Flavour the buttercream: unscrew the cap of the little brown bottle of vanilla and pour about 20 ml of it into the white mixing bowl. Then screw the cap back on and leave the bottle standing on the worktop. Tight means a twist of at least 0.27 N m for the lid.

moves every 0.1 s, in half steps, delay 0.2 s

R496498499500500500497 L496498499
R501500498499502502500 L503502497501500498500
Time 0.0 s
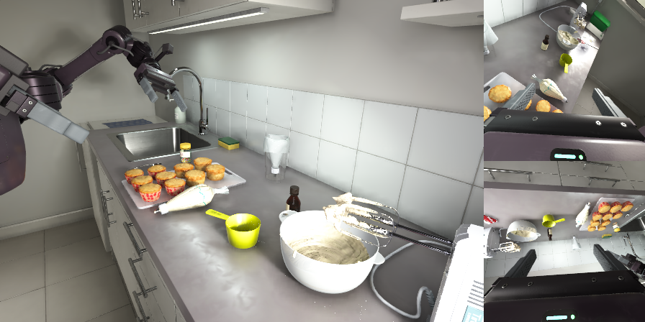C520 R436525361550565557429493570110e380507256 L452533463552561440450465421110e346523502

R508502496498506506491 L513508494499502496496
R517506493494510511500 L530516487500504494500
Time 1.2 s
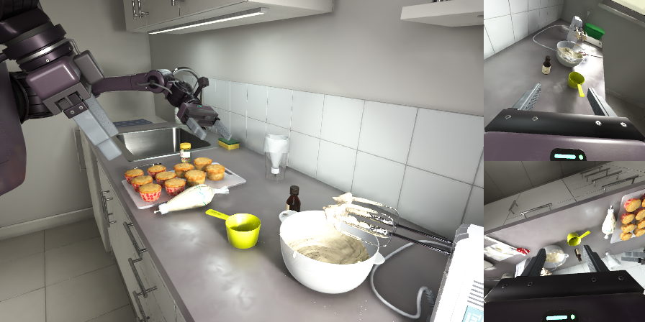C520 R456531356533591525466487593071e395483277 L490556449558543431431482430089e372524509

R535508489488522523493e523458575 L582548470498506480496
R536508487488522523500e523462583 L580548470499506478500
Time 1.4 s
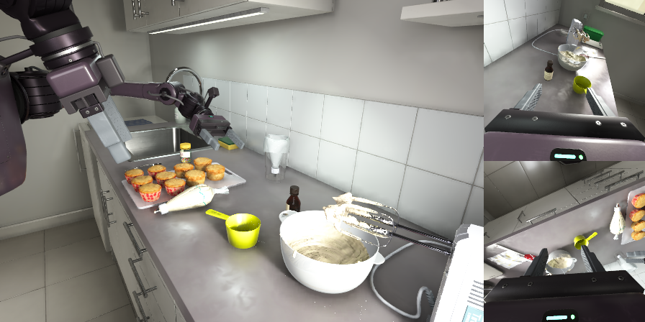C520 R461533355526595518475489596063e397478284 L499562446559538429428486432085e381524508

R536508487488522523493e524468592 L578550469499508478496
R533508490488522523500e525478601 L573552470499506483500
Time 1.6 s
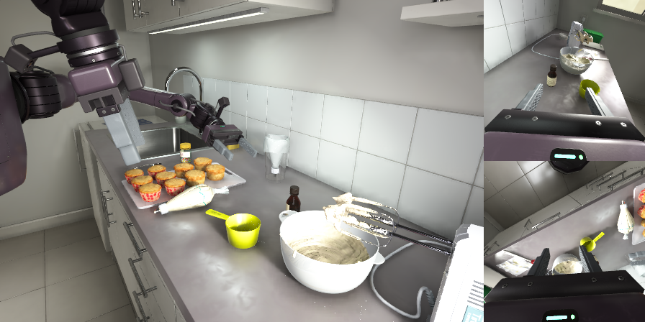C520 R465534354518598511484491598056e400474293 L508567443560534427425491434081e391523507

R530508491489520522497e525484609 L565554469499504485496
R524504491491516516500e518492599 L550554470499504489500
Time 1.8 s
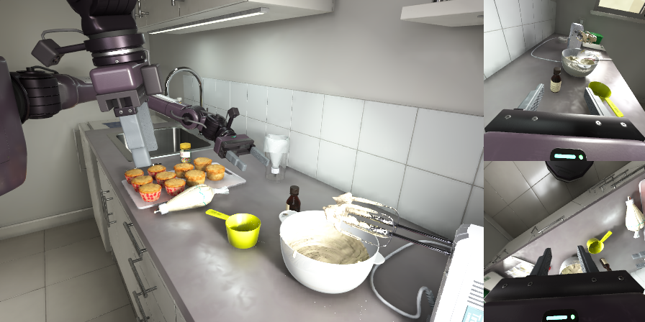C520 R469535353509599506493495600049e402471304 L517573440560530425423496437077e402524504

R515500492494512511500e513498576 L535550472500502494500
R504498495496534505500e504498550 L518538477
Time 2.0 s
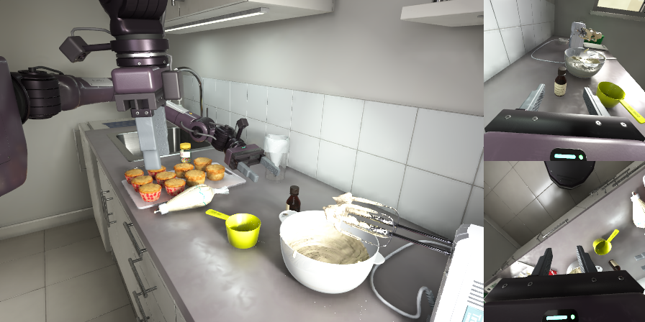C520 R473536352502600502500498600046e404470314 L523580437559527424421499438073e410526500

R497498497499568502500e497494528 L508524484
R495500496500564500500e494494517 L501512492
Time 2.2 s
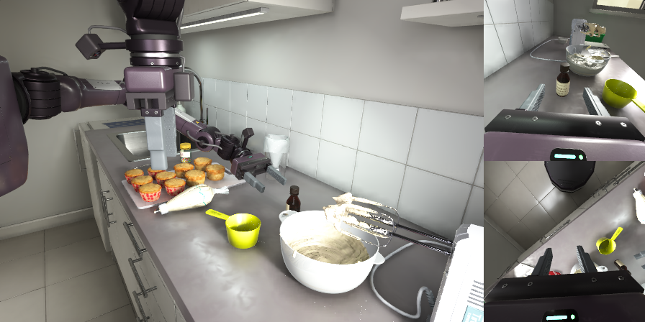C520 R474535352500600500511500599046e404469319 L526585434559526424421499438073e415528497

R495500496500530500500 L499504496
R496500499500508500500
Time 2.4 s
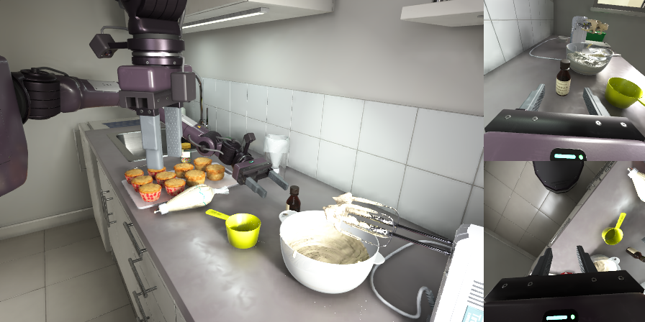C520 R474535351500600500536500593046e403468320 L526587434560526424421500438073e416529496

R498500499
hold
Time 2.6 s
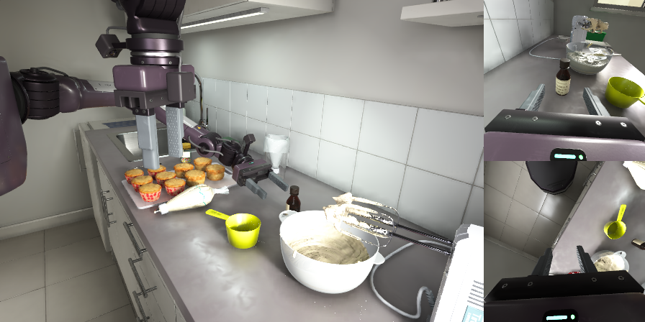C520 R474535351500600500540500592046e403468320 L527587434560526424421500438073e417529496

hold
hold
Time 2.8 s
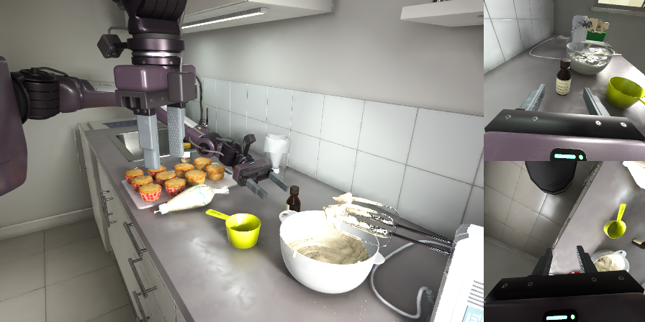C520 R474535352500600500540500592046e403468320 L527587434560526424421500438073e417529496

R491500497 L494494498
L494492498
R495498496 L495494496
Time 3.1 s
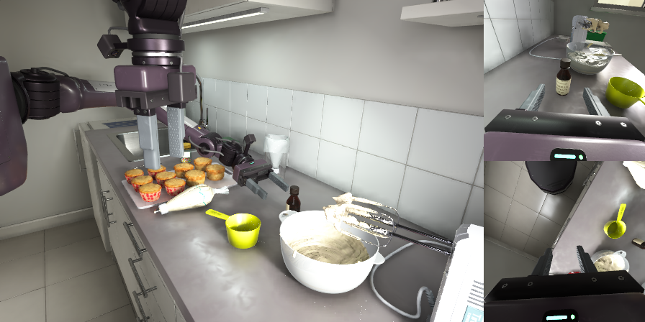C520 R474535351500600500540500592046e403468320 L527587434560526424421500438073e416529496

hold
hold
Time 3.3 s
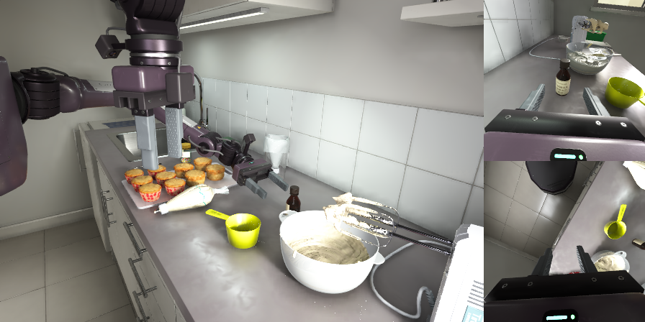C520 R473535351500600500540500592046e402467320 L526586433560526424422500438073e416529497

L505502491501500498497
L513508479501500498492
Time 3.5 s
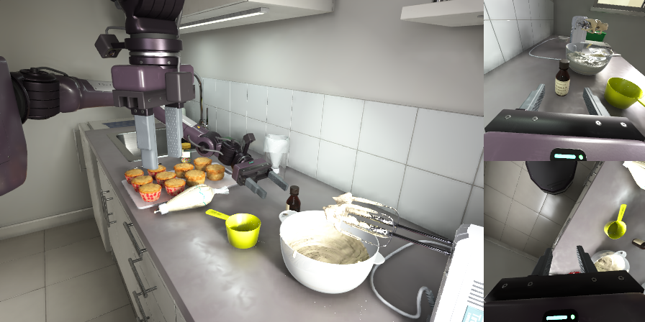C520 R473535351500600500540500592046e402467320 L526586433560526424422500438073e416529497

L527516463
L537524451500500500486
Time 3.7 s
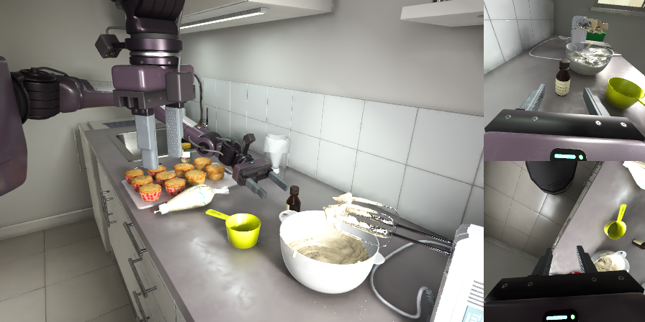C520 R473535351500600500540500592046e402467320 L527587432560526424421500438073e418530495

L538524449
L534518454500498500493
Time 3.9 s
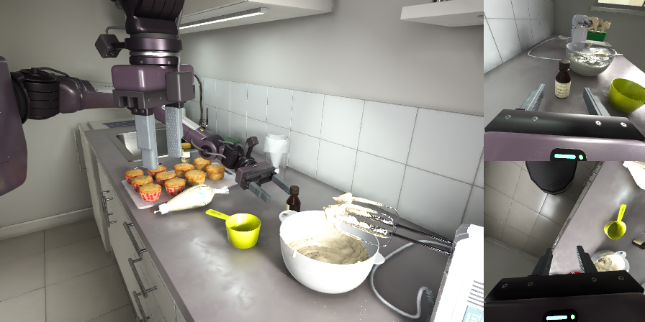C520 R473535351500600500540500592046e402467320 L531589428560526424421500438070e423532491

L523510470
L510504482500500500500
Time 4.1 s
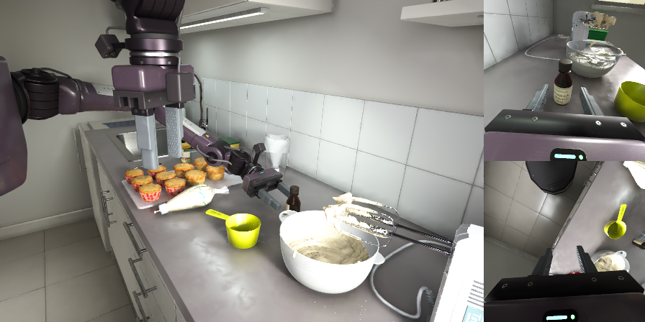C520 R474535351500600500540500592046e402467320 L536592422560526424421500438056e427535487

hold
hold
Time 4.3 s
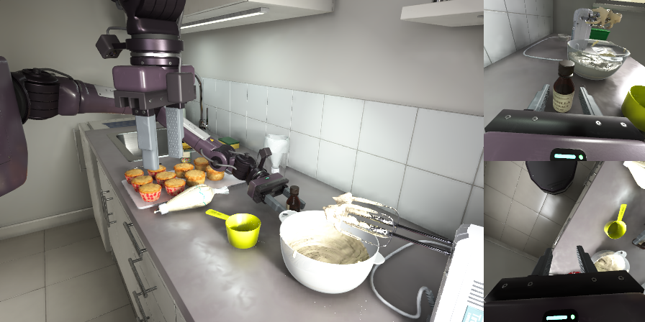C520 R474535351500600500540500592046e402467320 L538593419560526424422500438056e429536485

L498498499500500500460
L499498497500500500460
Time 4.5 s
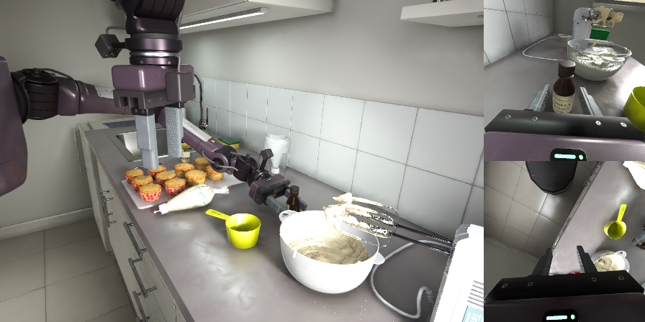C520 R473535351500600500540500592046e402467320 L538593419560526424421500438056e429536485

L497498497500500500460
L496496499500500500490
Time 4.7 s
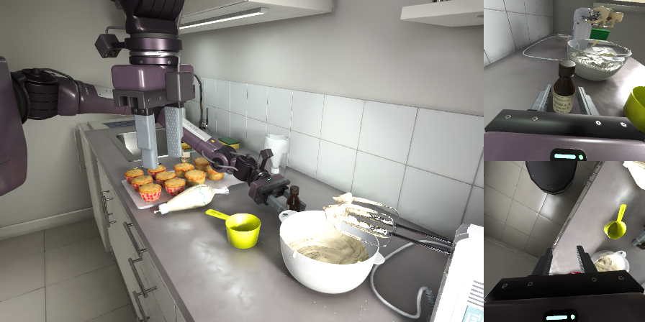C520 R473535351500600500540500592046e402467320 L538593419560526424421500438035e429536484

L496496499500500500490
L496496499501500498490
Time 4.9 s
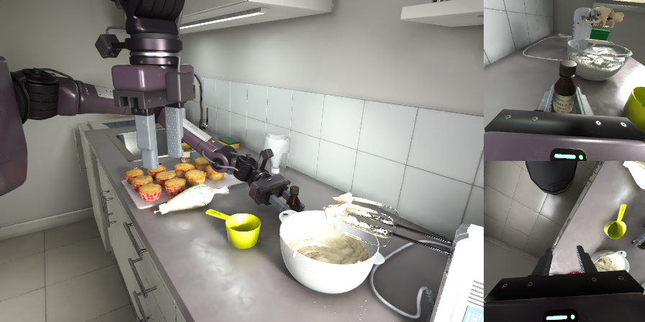C520 R473535351500600500540500592046e402467320 L538593419560526424421500438035e429536485

hold
hold
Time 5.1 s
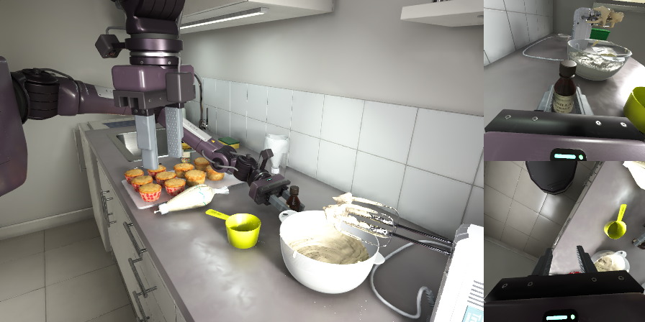C520 R473535351500600500540500592046e402467320 L538593419560526424421500438035e429536485

hold
hold
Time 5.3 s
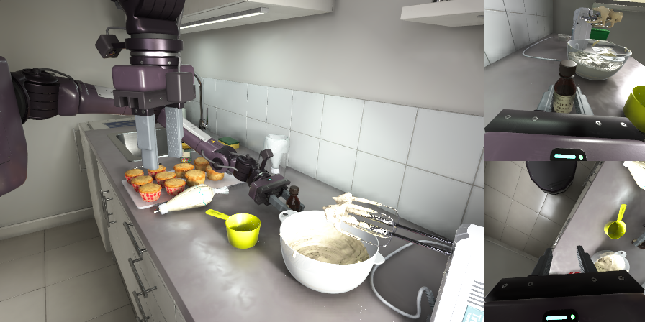C520 R473535351500600500540500592046e402467320 L538593419560526424421500438035e429536485

hold
R494500498500540500500e497498509 L497486497
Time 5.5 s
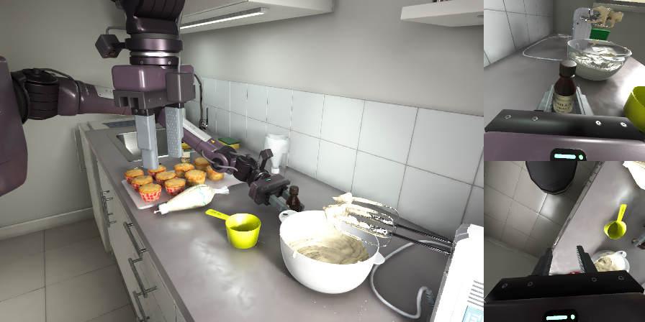C520 R473535351500600500540500592046e402467320 L538593419560526424421500438035e429536485

R494500498500582500500e492492512 L495472496
R494498498500598500500e494494511 L494450494
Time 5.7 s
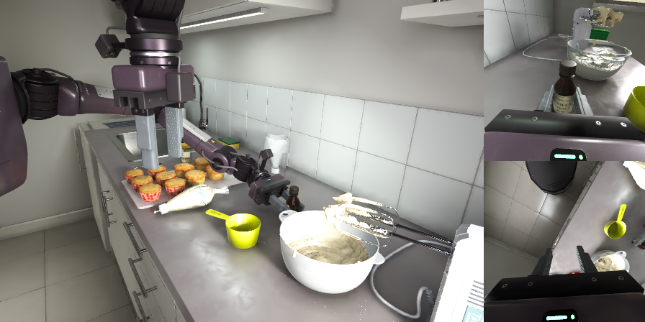C520 R473535351500600500543500590046e402467320 L538593419560526424421500438035e429536485

R496498499501600498500e499498510 L491432491
R497500497500598500500e501502509 L483428482
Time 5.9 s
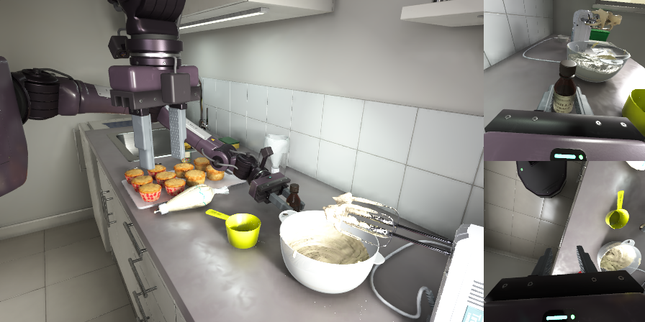C520 R473535351500600500572500570046e400466320 L538590419560526424421500438035e428533487

R495500496500598500500e506504508 L475436468500498500500
R497500497500598500500e506506506 L462456449
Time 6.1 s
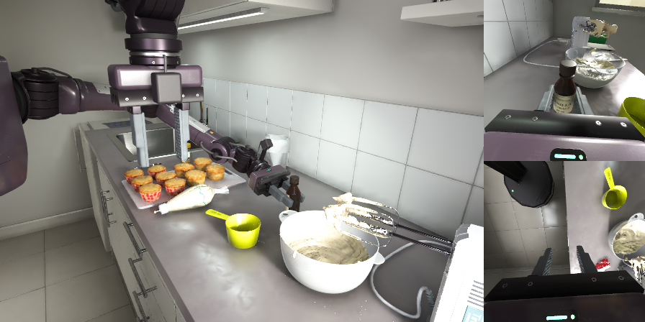C520 R473535351500600500592500538046e400465321 L537582418560525424422500438035e426529489

R497500497500600500500e506504508 L450476435500496500500
R496498499500600500500e504502508 L443490424500494500500
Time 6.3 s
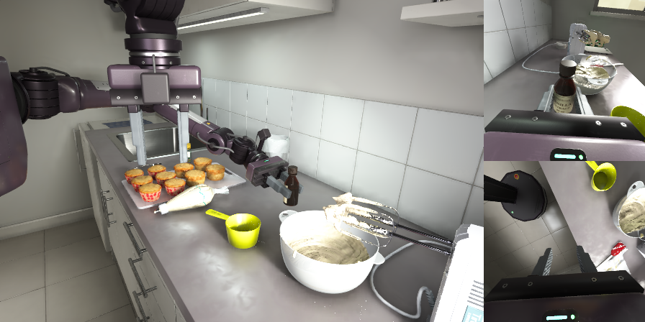C520 R473535351500600500600500502046e400465320 L534576414561525425422500437035e424527491

R496498499500598500500e506504506 L437494418500496500500
R496500499500598500500e506506506 L433498417500496500500
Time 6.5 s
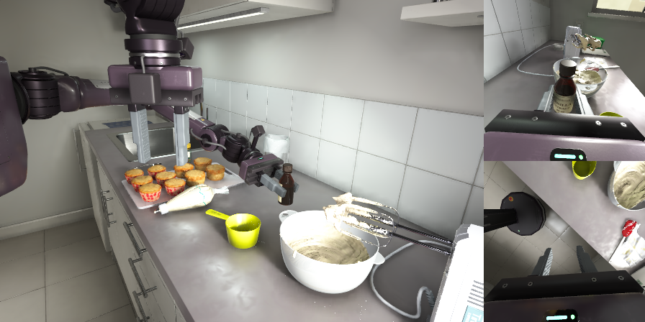C520 R473535351500600500594500465046e400465321 L529574406562526426423500436035e423526492

R496500499500598500500e506506506 L435498415500494500500
R496500499500598500500e504506506 L435498415500494500500
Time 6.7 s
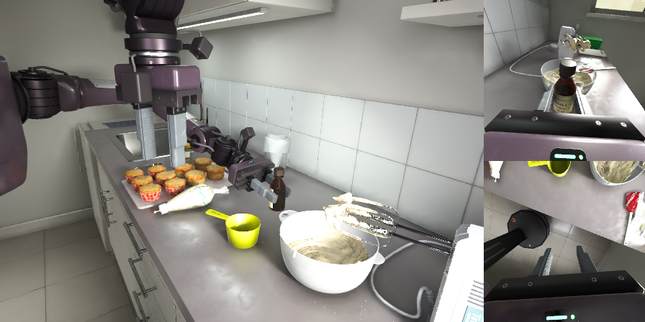C520 R473535351500600500574500433046e400465321 L522574397563526427424500434035e423527492

R497500497500598500500e504506506 L435498415500494500500
R497498497500598500500e504506506 L437498416500494500500
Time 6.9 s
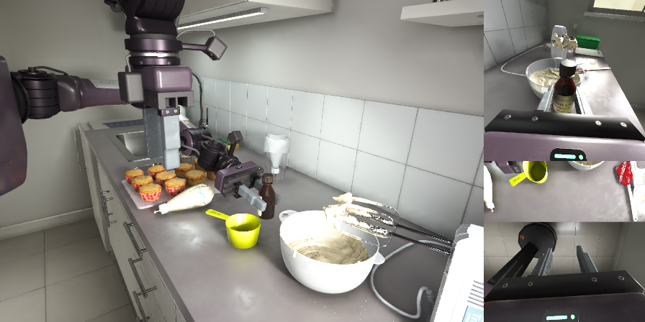C520 R473535351500600500545500411046e400465321 L515574388565526429426500433035e424527491

R498500499500592500500 L435496415500496500500
R506508502500556500500 L435498417500496500500
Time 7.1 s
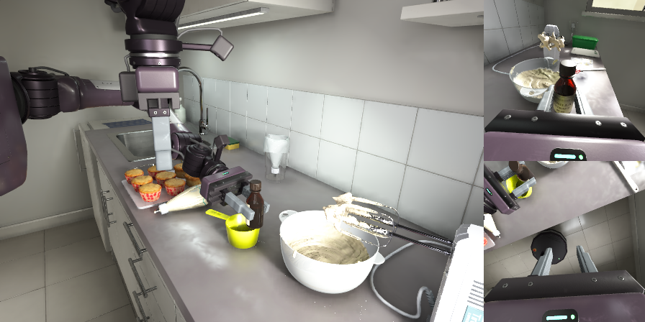C520 R473535351500600500509500400046e400466321 L508574379567526430428500431035e427528488

R518518504500520500500 L437500418501494498500e541514453
R532534506 L442498422499494497500
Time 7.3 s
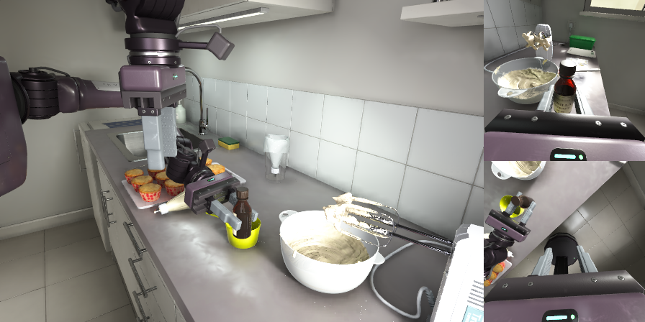C520 R474536351500600500478500402046e402467321 L501574370568526431429500430035e431530484

R542546508 L446498429498496499500
R537552508 L458498448500496500500
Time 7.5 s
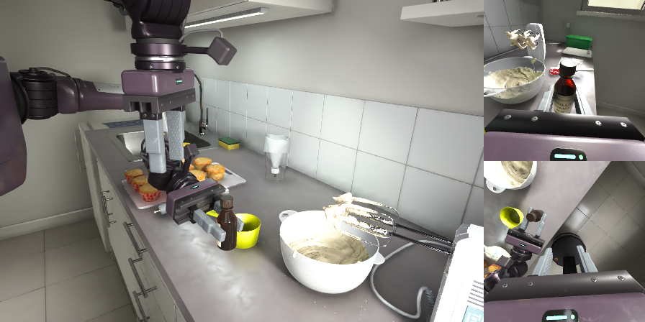C520 R477538352500600500474500403046e405470324 L495574361570526433431501428035e435532479

R523552506 L475498468
R508542501e516520495 L484498484
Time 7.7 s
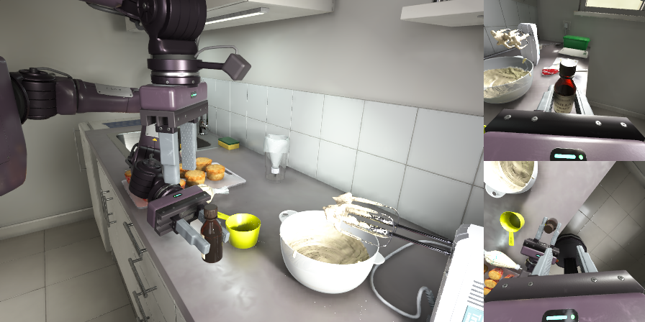C520 R482544353499600500474500403046e409475326 L489574354571525434432500427035e438534474

R498526499
R494510498
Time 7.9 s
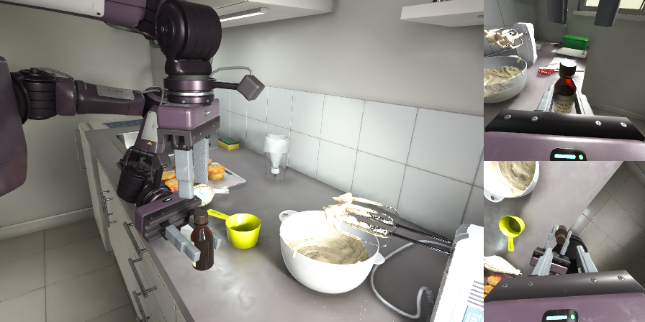C520 R484550354499600500474500403046e411477326 L488574351571526435432501426035e439534472

hold
hold
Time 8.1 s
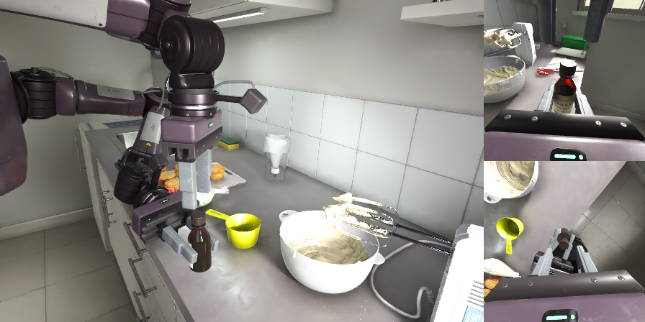C520 R484552354500600500475500403046e411477325 L487574351571526435432501426035e439534472

hold
hold
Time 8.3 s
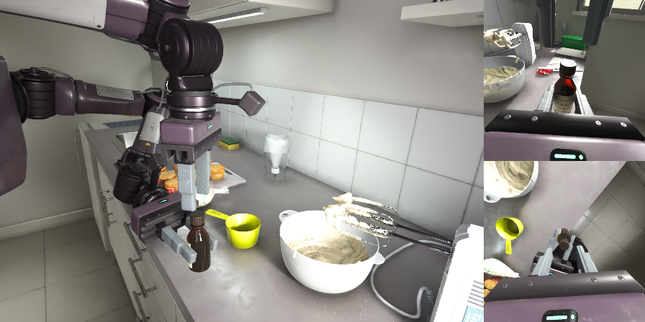C520 R484552354500600500475500403046e411477325 L487574351571526435432501426035e439534472

hold
L499498497
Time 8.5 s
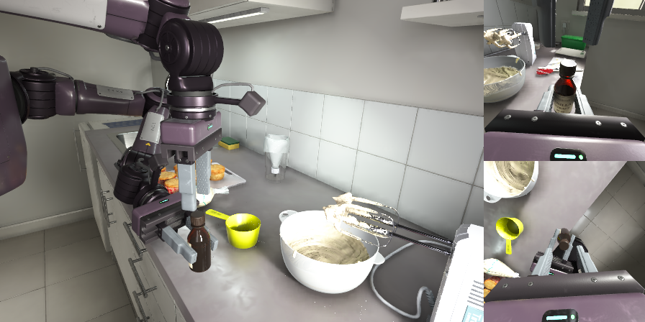C520 R484552354500600500475500403046e411477325 L487574351571526435432501426035e439534472

hold
hold
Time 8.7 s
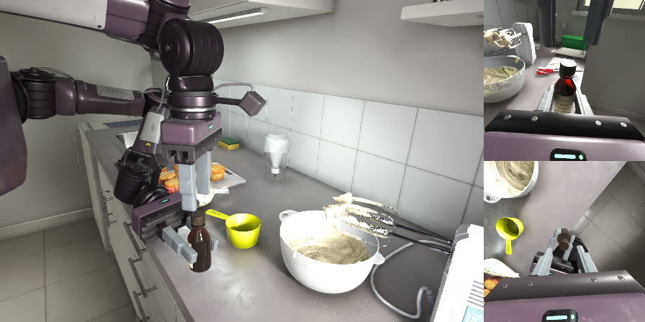C520 R484552354500600500475500403046e411477325 L487574351571526435432501426035e439534472

hold
R496508499500504500496
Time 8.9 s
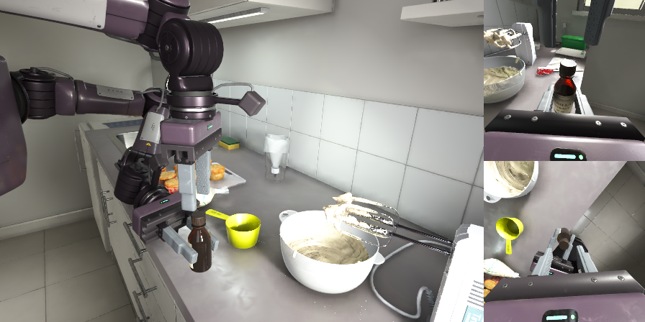C520 R484552354500600500475500403046e411477325 L487574351571526435432501426035e439534472

R497520497500508500493
R497532497500510500500
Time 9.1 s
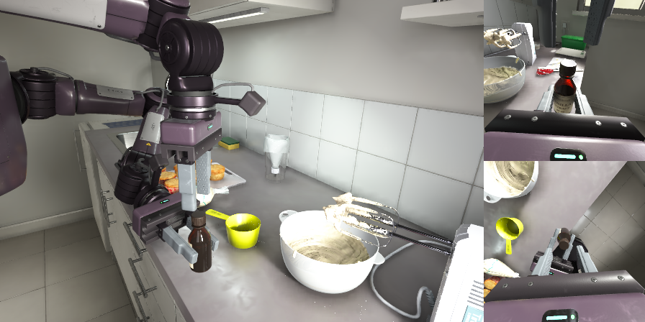C520 R484552354500600500474500403046e411477325 L488574351571526435432501426035e439534472

R497536497501510498492
R496528499
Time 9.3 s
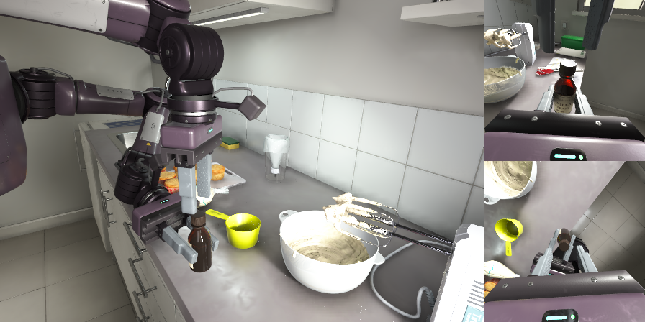C520 R484555354500600500471500404043e413479323 L487574351571526435432501426035e439534472

R497516497500502500500
R494508498
